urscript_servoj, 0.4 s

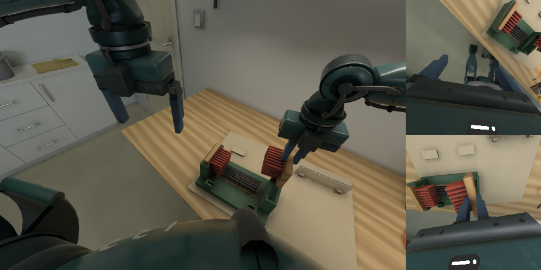R joints 110 41 -103 116 -77 84 83, 395 -140 1010, 1 0 -100, -18 -98 0, 15. L joints 129 52 -94 125 -55 98 -105, 304 178 1137, 0 0 -100, 0 -100 0, 110. Torso joints 390. Base. Camera 108 20 1321, 69 18 -70, 25 -97 0
servoj([1.9163, 0.7226, -1.7929, 2.0232, -1.3455, 1.4641, 1.4470]) # right
rq_move(220) # right
servoj([2.2428, 0.9042, -1.6341, 2.1867, -0.9596, 1.7046, -1.8281]) # left
rq_move(0) # left
set_torso([0.390])
set_base([0.000, 0.000, 0.0000])

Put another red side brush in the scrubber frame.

servoj([1.9038, 0.7303, -1.8076, 2.1166, -1.3627, 1.4297, 1.6659]) # right
rq_move(254) # right
servoj([2.2430, 0.9045, -1.6342, 2.1876, -0.9603, 1.7043, -1.8279]) # left
set_base([0.000, 0.000, -0.0001])
